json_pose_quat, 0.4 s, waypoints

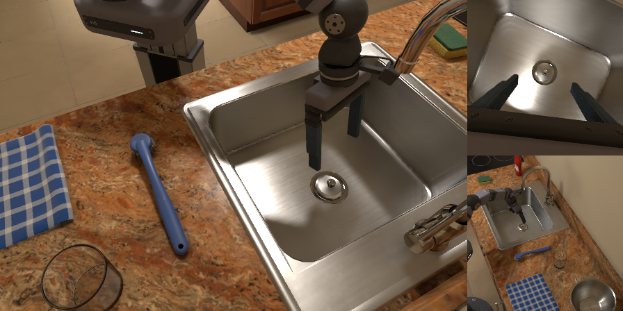R 256 582 139, 13 23 -96, 87 -50 0, 118. Camera 688 504 668, -53 -18 -83, -32 95 0
{"arm": {"position": [0.256, 0.582, 0.139], "rotation": [0.067, -0.858, -0.495, -0.117], "gripper": 0.118}}

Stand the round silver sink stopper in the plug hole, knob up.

{"arm": {"position": [0.249, 0.568, 0.184], "rotation": [0.062, -0.859, -0.495, -0.113], "gripper": 0.128}}
